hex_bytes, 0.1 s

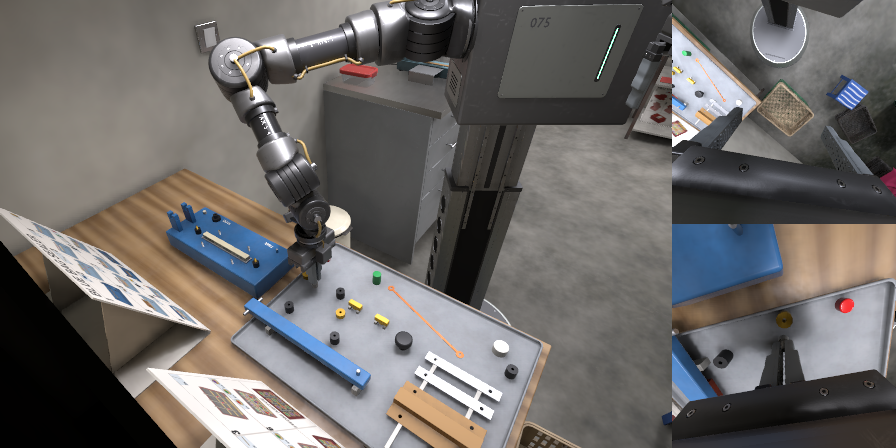R -67 677 626, 0 100 0, 62 0 79, 5. L 536 249 601, 0 100 0, 100 0 -5, 110. Camera 714, -2 64 77, 100 2 0

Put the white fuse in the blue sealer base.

8017FE79C800800800FFF800800800800800800000
